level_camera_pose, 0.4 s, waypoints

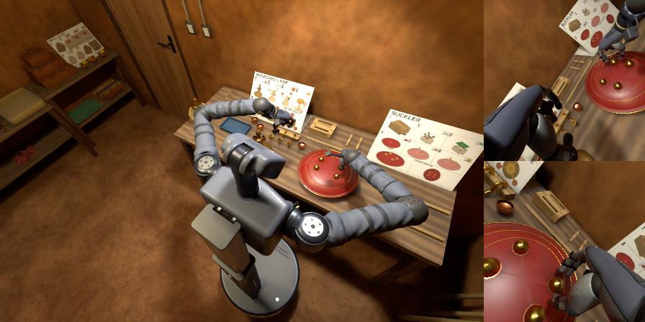R 401 1044 704, 0 100 -1, 34 1 94, 39, tips 15 20 124, 24 74 125, 6 74 125, -10 40 66, -22 39 60. L 104 853 804, 0 100 0, -90 0 -44, 29, tips 16 -17 107, 17 -77 108, 6 -44 74, -10 -40 66, -21 -39 60. Base. Camera 1165, -10 80 59, 99 12 0
R600761426500600499534501594039t500500500i500500500m500500500r500500500l500500500 L526713451500600500410500456029t500500500i500500500m500500500r500500500l500500500 B500500500

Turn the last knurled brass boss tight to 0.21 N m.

R597760422500600499486501599040r500500499 Lt500501500
